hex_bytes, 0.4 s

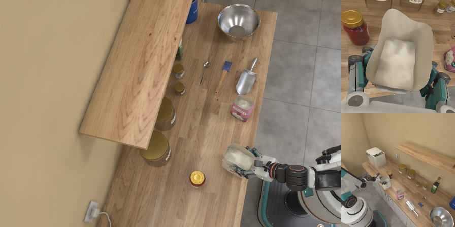R 175 1252 273, -65 64 40, 52 0 85, 81. Camera 1398, -9 92 37, 100 10 0

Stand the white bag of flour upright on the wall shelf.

7FD80280880A807800737
